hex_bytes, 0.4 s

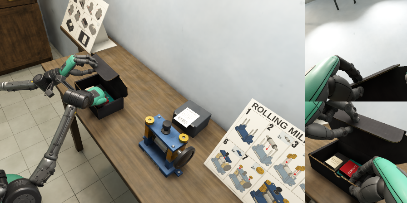R -213 677 685, -28 90 32, 62 -9 78, 0, tips 16 39 124, 24 54 126, 7 50 123, -10 43 56, -22 42 51. L -209 568 787, 93 24 29, -20 97 -16, 12, tips 15 -33 124, 24 -59 126, 10 -62 127, -10 -42 56, -22 -41 51. Base. Camera 1559, 5 69 72, 100 -7 0

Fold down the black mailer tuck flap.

800800800800800800FFF8008008008008008008008008008008008008008008008B273364A6EC85E795B418018058017F47E07F27C37CF7E88018078307FD80B829800800800
